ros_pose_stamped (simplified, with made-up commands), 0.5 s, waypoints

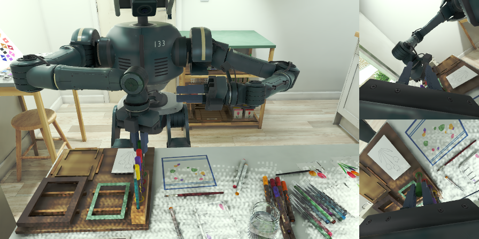R 423 5 151, -1 0 -100, 43 90 0, 15. L 382 124 300, 0 -100 1, -56 -1 -83, 34. Base. Camera 1084 92 601, -88 4 -48, 4 100 0
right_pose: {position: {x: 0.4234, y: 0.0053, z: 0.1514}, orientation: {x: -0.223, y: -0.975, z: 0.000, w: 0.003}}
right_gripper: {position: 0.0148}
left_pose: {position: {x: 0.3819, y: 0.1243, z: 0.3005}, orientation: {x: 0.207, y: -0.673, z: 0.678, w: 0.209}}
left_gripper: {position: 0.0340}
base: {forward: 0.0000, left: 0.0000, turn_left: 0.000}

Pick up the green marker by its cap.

right_pose: {position: {x: 0.4231, y: -0.0002, z: 0.2284}, orientation: {x: -0.229, y: -0.972, z: -0.058, w: 0.017}}
right_gripper: {position: 0.0005}
left_pose: {position: {x: 0.3830, y: 0.1235, z: 0.2994}, orientation: {x: 0.209, y: -0.676, z: 0.675, w: 0.209}}
base: {forward: -0.0004, left: 0.0000, turn_left: 0.000}
